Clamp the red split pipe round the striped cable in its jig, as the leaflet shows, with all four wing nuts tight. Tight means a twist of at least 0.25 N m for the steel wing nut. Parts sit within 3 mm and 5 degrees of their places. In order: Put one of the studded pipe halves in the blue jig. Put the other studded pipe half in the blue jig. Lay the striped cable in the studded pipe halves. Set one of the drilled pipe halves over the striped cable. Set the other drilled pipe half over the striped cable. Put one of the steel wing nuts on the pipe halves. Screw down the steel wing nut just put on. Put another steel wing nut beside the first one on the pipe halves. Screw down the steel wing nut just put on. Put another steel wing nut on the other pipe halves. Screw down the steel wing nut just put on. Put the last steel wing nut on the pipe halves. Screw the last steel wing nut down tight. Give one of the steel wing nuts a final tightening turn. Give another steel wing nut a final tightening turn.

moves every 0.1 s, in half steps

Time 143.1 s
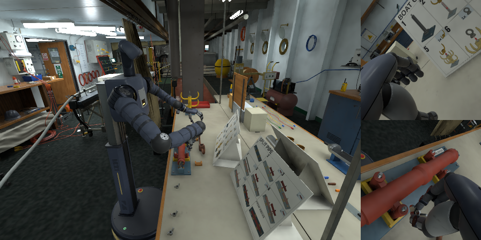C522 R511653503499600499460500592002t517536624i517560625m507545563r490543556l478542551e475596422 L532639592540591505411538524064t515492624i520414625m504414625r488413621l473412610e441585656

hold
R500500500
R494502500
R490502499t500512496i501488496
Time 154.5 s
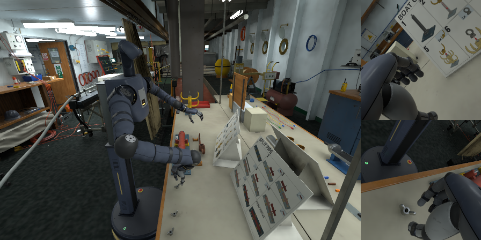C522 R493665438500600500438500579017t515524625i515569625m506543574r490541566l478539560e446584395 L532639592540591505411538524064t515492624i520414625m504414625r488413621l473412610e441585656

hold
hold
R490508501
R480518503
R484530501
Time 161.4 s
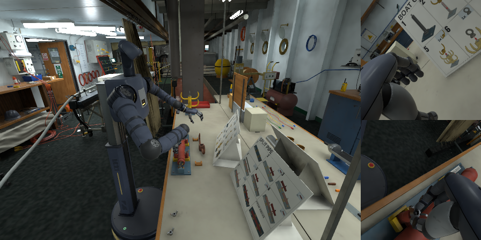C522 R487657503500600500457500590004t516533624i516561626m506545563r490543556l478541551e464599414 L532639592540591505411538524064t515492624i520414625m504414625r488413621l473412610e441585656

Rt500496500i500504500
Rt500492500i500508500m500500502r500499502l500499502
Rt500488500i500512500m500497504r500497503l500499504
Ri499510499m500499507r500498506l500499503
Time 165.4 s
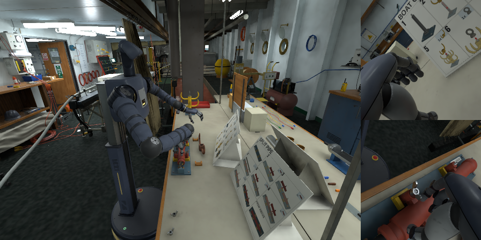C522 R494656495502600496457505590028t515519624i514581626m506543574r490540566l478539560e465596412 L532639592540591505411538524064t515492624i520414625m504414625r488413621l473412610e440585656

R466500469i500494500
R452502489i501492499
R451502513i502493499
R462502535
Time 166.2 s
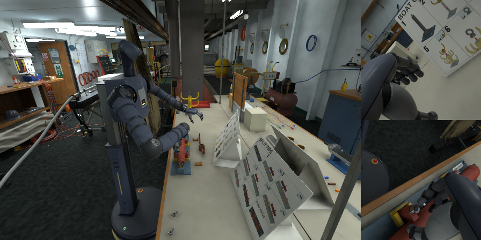C522 R489656502502600495456505590024t515519624i516573625m506543574r490540566l479539560e465598414 L532639592540591505411538524064t515492624i520414625m504414625r488413621l473412610e441585656

R545500486i499505501
R533500465e499482484
R510500453
R484500453i500496499
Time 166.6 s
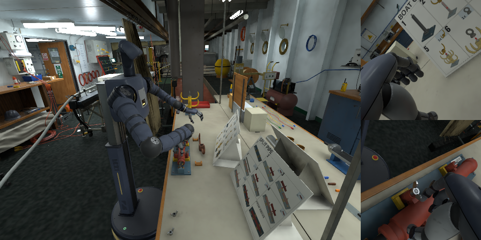C522 R494656495502600496457505590027t515519624i514580626m506543574r490540566l479539560e465596412 L532639592540591505411538524064t515492624i520414625m504414625r488413621l473412610e440585656

R463502469i500494499
R452502492i501493499
R453502516i501494500
R465502538i501498500
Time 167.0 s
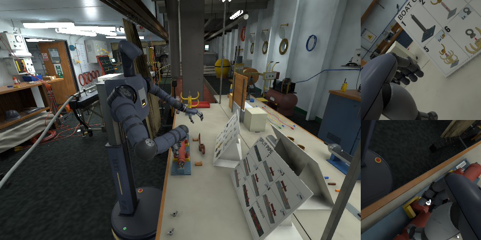C522 R486656494502600495457505590022t515519624i515569625m506543574r490540566l479539560e460595408 L532639592540591505411538524064t515492624i520414625m504414625r488413621l473412610e441585656

R489500548
R516500547i500504501
R533500530i500506501
R540500503i499507501
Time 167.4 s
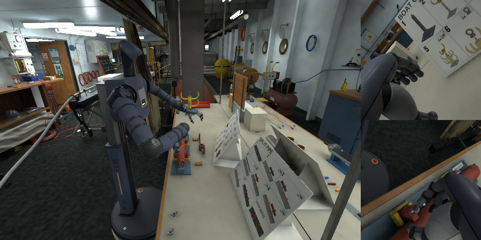C522 R489656501502600495457505590024t515519624i516573626m506543574r490540566l479539560e465598414 L532639592540591505411538524064t515492624i520414625m504414625r488413621l473412610e441585656

R534496486i499505500
R517488489i499502500
R504478499i499498500
R493472507
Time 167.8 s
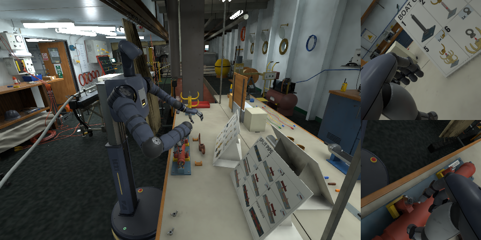C522 R492653500502600495457505590026t515519624i515577626m506543574r490540566l479539560e466597414 L532639592540591505411538524064t515492624i520414625m504414625r488413621l473412610e440585656

R487474510i500496499
R484484510
R487494507i500499500
hold
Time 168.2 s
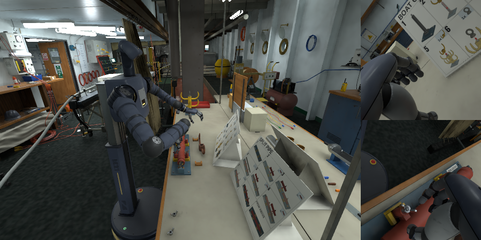C522 R489650502502600495457505590025t515519624i515575625m506543574r490540566l479539560e467596413 L532639592540591505411538524064t515492624i520414625m504414625r488413621l473412610e441585656

R499500501
hold
hold
R499502482500500494500t499504500i500494500
R497504460497500489500
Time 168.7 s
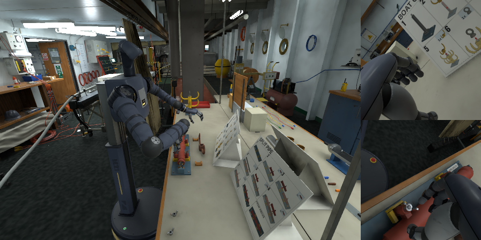C522 R489650499505600495457507590022t515521624i515572626m506543574r490540566l479539560e466596412 L532640592540591505411538524064t515492624i520414625m504414625r488413621l473412610e441585656

R497506435497498483500t500504500
R497508412497496477500i500496499
R496510391496496473500t501507499i501491498m500500498r500500498l500500498
R496512380496498473500t501500500i500498500m500501500r500500501l501500500e409438429
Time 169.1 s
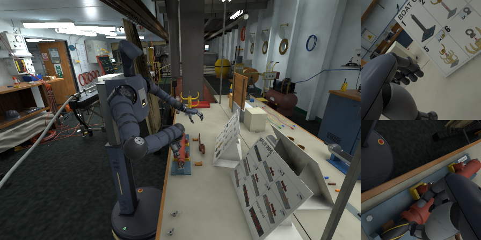C522 R489652479523597492457517589013t515526624i516565624m507543573r490540565l478539559e452589399 L532639592540591505411538524064t515492624i520414625m504414625r488413621l473412610e441585656

R499512374494498477500t500500501i500502500m500500501r500500501
R499512374496496482500t499498501l500500501
R500514373497496489500i500503500
R501512371
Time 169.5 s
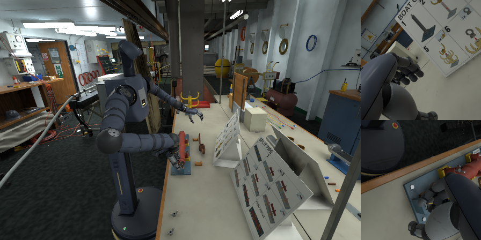C522 R489655450534594491458524587017t515524625i515569625m507543575r490540566l478539560e433574389 L532639592540591505411538524064t515492624i520414625m504414625r488413621l473412610e441585656

R503512373500498503500
R503512373500496508500
R504512371501496516500
R508510373503498523500
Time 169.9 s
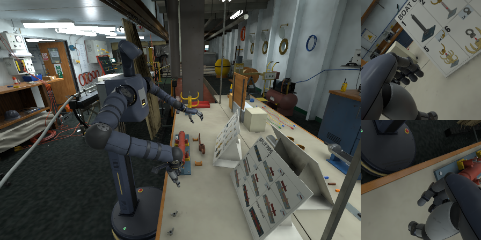C522 R490658422526596493454519587017t515525625i515569625m507543575r490540566l478539560e426568386 L532639592540591505411538524064t515492624i520414625m504414625r488413621l473412610e440585656

R507512380504498527500
R507514388507496530500
R507518402507496527500e555536516
R506520421506498523500e555534518
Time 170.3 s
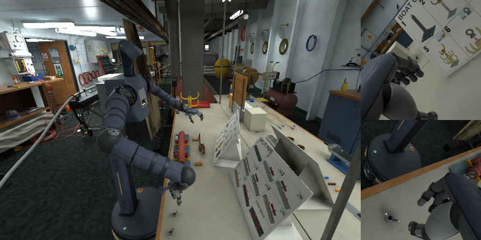C522 R490661399507600499450504587017t515525625i515569625m507543575r490540566l478539560e434574389 L532639592540591505411538524064t515492624i520414625m504414625r488413621l473412610e440585656

R503524452503498517500e544530518
R500526480500498511500e531524514
R500518494
hold
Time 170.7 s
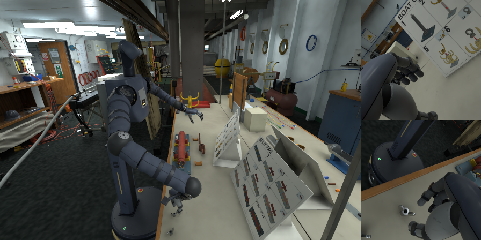C522 R490665394500600501449500586017t515525625i515569625m507543575r490540566l478539560e441579391 L532639592540591505411538524064t515492624i520414625m504414625r488413621l473412610e441585656

hold
hold
R493508501
R484516501
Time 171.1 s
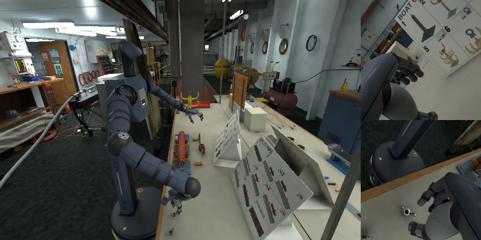C522 R489666394500600500449500586017t515525625i515569625m507543575r490540566l478539560e441579391 L532639592540591505411538524064t515492624i520414625m504414625r488413621l473412610e441585656

R486528503
R493536501
R499532501
R500524500
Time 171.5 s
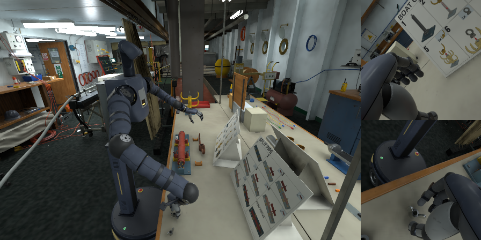C522 R488673394500600500449500586017t515525625i515569625m507543575r490540566l478539560e442582393 L532639592540591505411538524064t515492624i520414625m504414625r488413621l473412610e441585656

hold
hold
Rt500506500i499497501
R500502500
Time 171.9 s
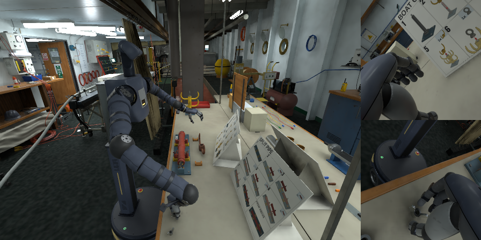C522 R488674394500600500449500586014t515527625i515568626m507543575r490540566l478539560e442583393 L532639592540591505411538524064t515492624i520414625m504414625r488413621l473412610e441585656

Rt500506500i500495500
Rt500505500i501492500
Rt500505500i501492500
Rt500505500i501493500
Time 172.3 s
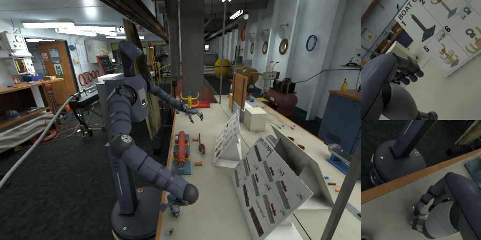C522 R488674395500600500449500586004t515533625i515562626m507543575r490540566l478539560e442583393 L532639592540591505411538524064t515492624i520414625m504414625r488413621l473412610e441585656

Rt500505500i501491499
Rt500501500i501491499
Rt501504498i501492498m500500499
Rt501509496i502489496m500500497r500500498l501500498
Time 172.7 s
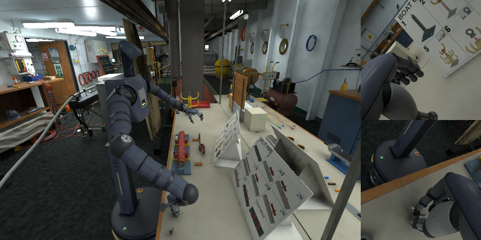C522 R488674394500600500449500586003t515533625i516559627m507543574r490540566l478539560e442583393 L532639592540591505411538524064t515492624i520414625m504414625r488413621l473412610e441585656

Rt501515495i502488495r500500497
Rm500500497l501500497
Rt501513496m500500497r500500497
Rt502512497m500500497r500500497l501500497
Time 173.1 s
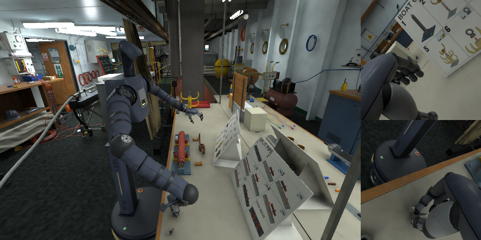C522 R488674394500600500449500586001t514535624i516559626m507543570r490540563l479539557e442583393 L532639592540591505411538524064t515492624i520414625m504414625r488413621l473412610e441585656

R500502500i502487496m500500497r500500497
R500500500
R500490500499500499500m500500497r500500497l500500498
R500474500
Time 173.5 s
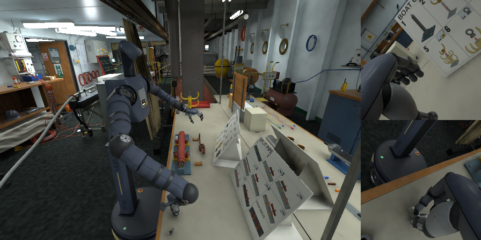C522 R488672394500600499449501586001t515535625i516559626m507544567r490540559l479539554e441582393 L532639592540591505411538524064t515492624i520414625m504414625r488413621l473412610e441585656

R500448500500502494500
R499424504501502490500m500500497r500501498l500501498
R499406521503502483500
R503398545503502477500
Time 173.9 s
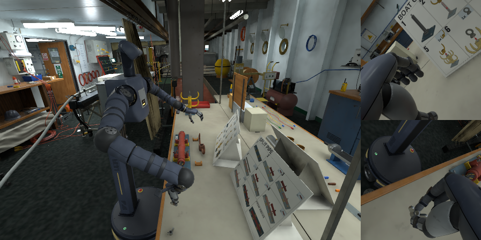C522 R488655398511599500451505587002t515535625i516559626m507544564r491540557l479540552e432572388 L532639592540591505411538524064t515492624i520414625m504414625r488413621l473412610e441585656

R507418581503502477500i502488496m500501498r499501499l500501499
R511446607501500479500
R516472623503500480500
R517490627504502482500t501512496r500502499l500501500
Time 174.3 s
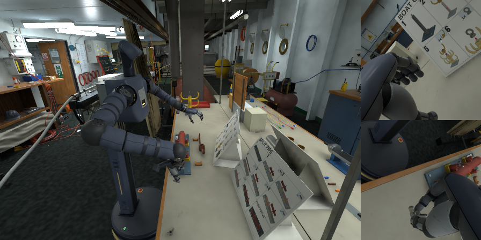C522 R492644421526596501453512587002t515535625i516559626m507545563r490541556l478541551e424564386 L532639592540591505411538524064t515492624i520414625m504414625r488413621l473412610e441585656

R517500630504502484500e516510501
R518502632503502486500e530520504
R520502630503502489500
R520502630503502492500
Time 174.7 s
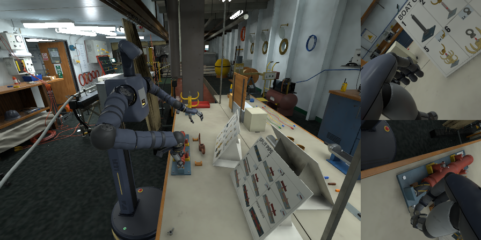C522 R496644450535594501455516588002t515535625i516559626m507545563r490543556l478542551e430569387 L532639592540591505411538524064t515492624i520414625m504414625r488413621l473412610e441585656

R520500630503502494500
R520500630
R518500629e589554544
R520500630500502503500e598552555
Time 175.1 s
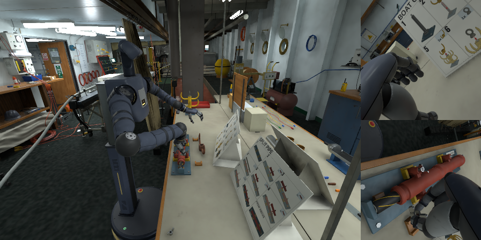C522 R500644479537593502456515589002t515535625i516559626m507545563r490543556l478542551e447581394 L532639592540591505411538524064t515492624i520414625m504414625r488413621l473412610e441585656

R520498630501504507500
R520500630501502510500
R521500629500502511500
R521498629500502514500
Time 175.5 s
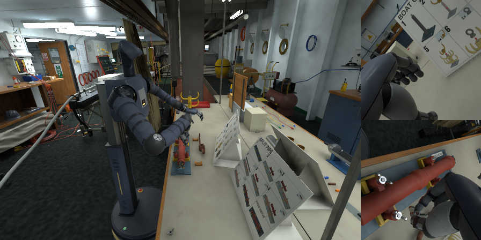C522 R505645508528596501457512589002t515535625i516559626m507545563r490543556l478542551e469593413 L532639592540591505411538524064t515492624i520414625m504414625r488413621l473412610e441585656

R521498629500502517500
R523498630500502520500
R523502630501502521500
R523506627500502520500e551504627
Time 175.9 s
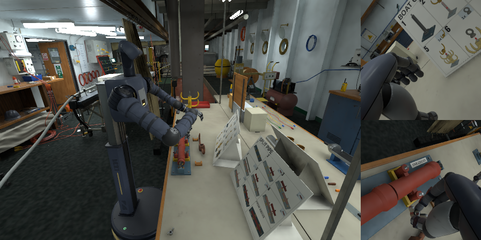C522 R509645536513599500457505590002t515535625i516559626m507545563r490543556l478542551e485598440 L532639592540591505411538524064t515492624i520414625m504414625r488413621l473412610e441585656

R520516613500502520500
R517528593500502520500
R508534554501502513500
R503532517501500504500
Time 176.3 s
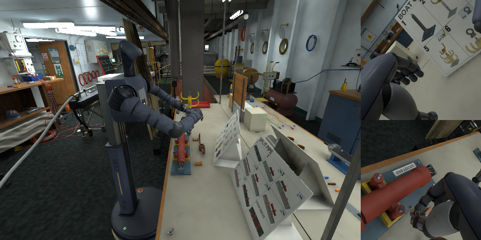C522 R512651553500600499458501591002t515535625i516559626m507545563r490543556l478542551e490599462 L532640592540591505411538524064t515492624i520414625m504414625r488413621l473412610e441585656

R501520499
R501506496500500500500
hold
hold
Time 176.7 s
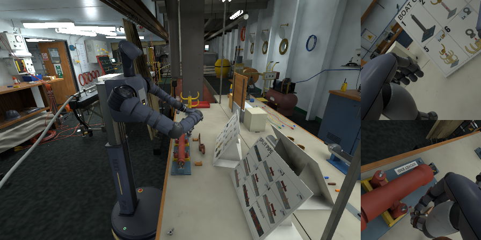C522 R512653553500600499457501590002t515535625i516559626m507545563r490543556l478542551e489600463 L532639592540591505411538524064t515492624i520414625m504414625r488413621l473412610e441585656

R499500499
R494502497
R490502499
R489502500
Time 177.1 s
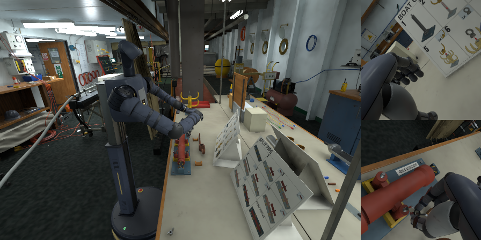C522 R511653553500600499457501590002t515535625i516559626m507545563r490543556l478542551e489601462 L532639592540591505411538524064t515492624i520414625m504414625r488413621l473412610e441585656

R489502500503500500500
R489504500
R489502500
R487502499
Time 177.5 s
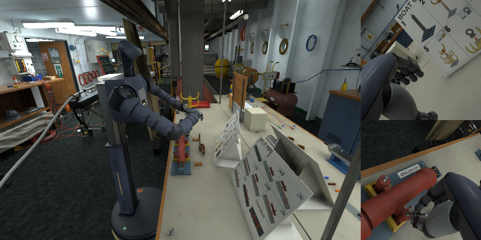C522 R508654553500600501457500590002t515535625i516559626m507545563r490543556l478542551e488602461 L532639592540591505411538524064t515492624i520414625m504414625r488413621l473412610e441585656

R492504497
R497508500
R500510500
R500512500t502512496
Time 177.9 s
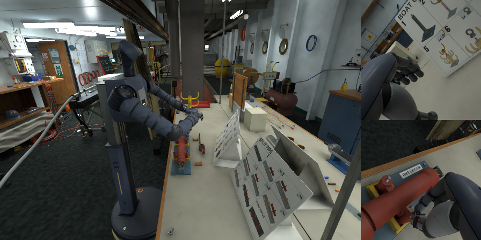C522 R507656553500600501457500590002t515535625i516559626m507545563r490543556l478542551e487603461 L532639592540591505411538524064t515492624i520414625m504414625r488413621l473412610e441585656

R500512500
hold
R500502500
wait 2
Rt501508498i501492498
Rt500502500i500498500
Rt500499500i500501500
Rt500498500i500502500
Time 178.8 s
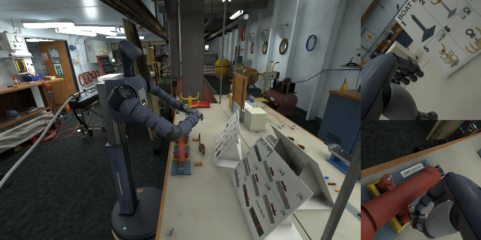C522 R507657553500600501457500590004t515533625i515560626m507545563r490543556l478542551e487603461 L532639592540591505411538524064t515492624i520414625m504414625r488413621l473412610e441585656

Rt500497499i499504499
Rt500495499i499506499m500500501r500500501l500500501
Rt500487500i499513499m500499505r500500503l501498503
Ri500512500m500497506r500499503l500499503
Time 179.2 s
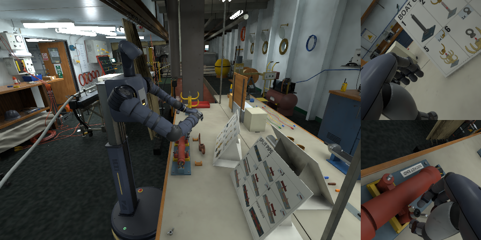C522 R507657553500600501457500590017t515525624i515569625m507544565r490542558l478541553e487603461 L532639592540591505411538524064t515492624i520414625m504414625r488413621l473412610e441585656

Rm499499507r500498507l501498505
Rm499500506r500499504l500499503
Rm500501505r500500504
Rr500500502l500500502
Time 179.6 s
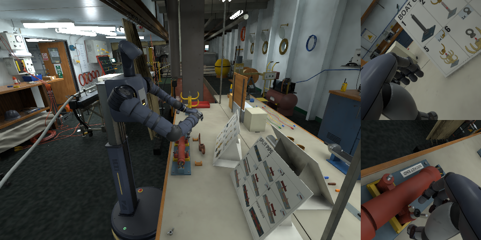C522 R507657553500600501457500590025t515519625i515575626m506543573r490541563l478540557e487603461 L532639592540591505411538524064t515492624i520414625m504414625r488413621l473412610e441585656

R499498499499500499500m500500502r500500502
R499492496493500496500r500500502
R507488493490500496500r500500502l500500501
R527492493r500499501
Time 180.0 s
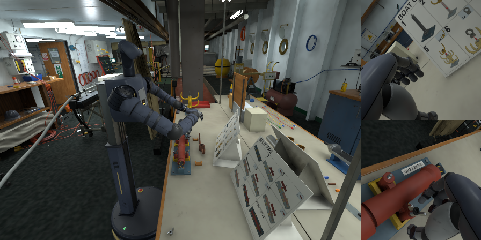C522 R509656552503600496457505590025t515519625i515575626m506543574r490541565l478540558e488602461 L532639592540591505411538524064t515492624i520414625m504414625r488413621l473412610e441585656

R541498487r500499501l501500501
R535500473
R520500458
R497500452i500497500e497496455
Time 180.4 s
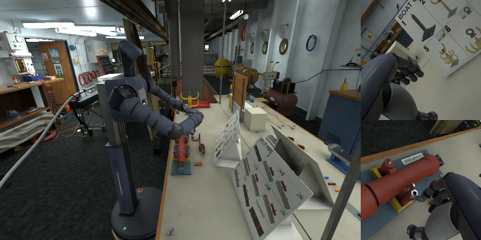C522 R515655545502600496457505590027t515519625i515579626m506543574r490540566l479540559e489600460 L532639592540591505411538524064t515492624i520414625m504414625r488413621l473412610e441585656

R475502458i500495499
R458502477i501493499
R451502501i501493499
R456502527i501496500
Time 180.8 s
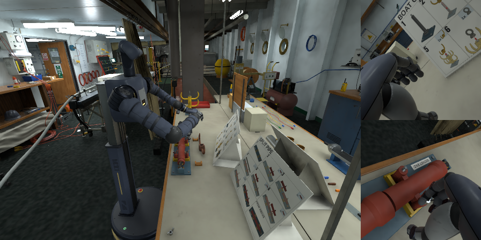C522 R507656542503600496458505591023t515519625i515570625m506543574r490540566l479540559e487601452 L532639592540591505411538524064t515492624i520414625m504414625r488413621l473412610e441585656

R475502542i501500500
R503502548i500503501
R527500541i500505501
R542500520i499506501
